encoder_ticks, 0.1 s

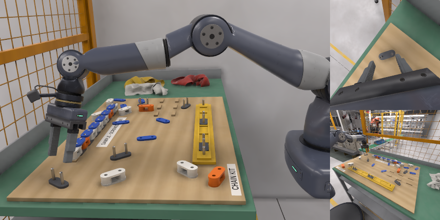R joints -10 73 21 14 73 -47, 765 178 90, 19 27 -95, 82 -58 0, 60. Torso joints 505. Base. Camera 403 907 422, 12 -95 -29, -99 -11 -5
1933,2876,2292,2207,2874,1508,60,505,0,0,2048

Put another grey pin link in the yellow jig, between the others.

1933,2916,2231,2215,2886,1493,60,505,0,0,2048
